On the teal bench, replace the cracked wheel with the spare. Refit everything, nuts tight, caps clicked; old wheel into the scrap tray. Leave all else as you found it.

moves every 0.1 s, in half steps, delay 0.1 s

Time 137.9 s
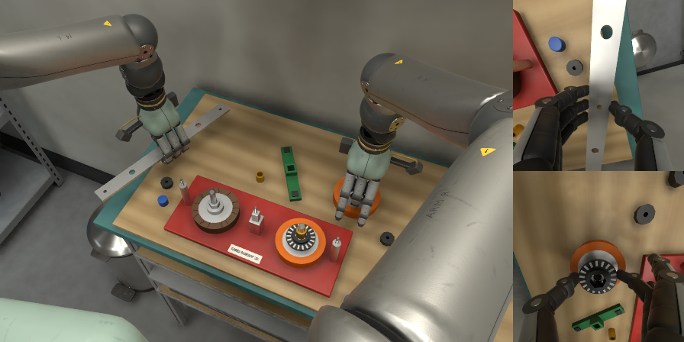C555 R543693372499600500463500407053t500463645i523579645m500534647r477581644e555580308 L438692403499600500430500571026t500523645i523480647m500480646r477480646e396589349

R496500498497500494500
R496498499494500487500
R494498499493498489500
R494500499497496496500
R498500498500502498500
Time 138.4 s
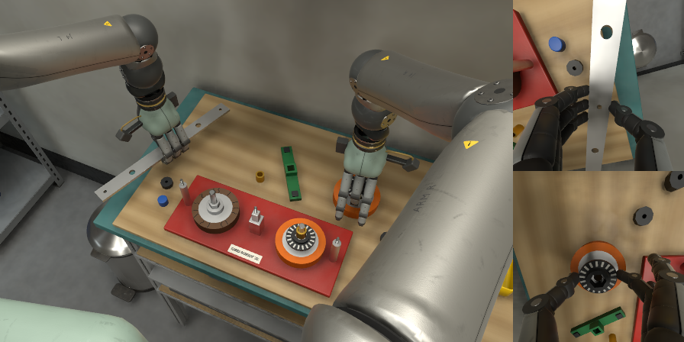C555 R543693372505600497464499407053t500463645i523579645m500534647r477581644e551580312 L438692403499600500430500571026t500523645i523480647m500480646r477480646e396589349

R500498498500508500500
R499498496500504500500
R497498496500498500500
hold
hold
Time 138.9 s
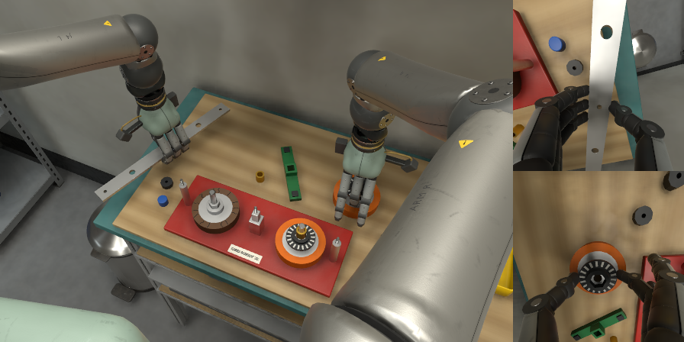C555 R543694372506600497462499407053t500463645i523579645m500534647r477581644e551581312 L438692403499600500430500571026t500523645i523480647m500480646r477480646e396589349

hold
R498502498
R498506498
R496508498
R496506498
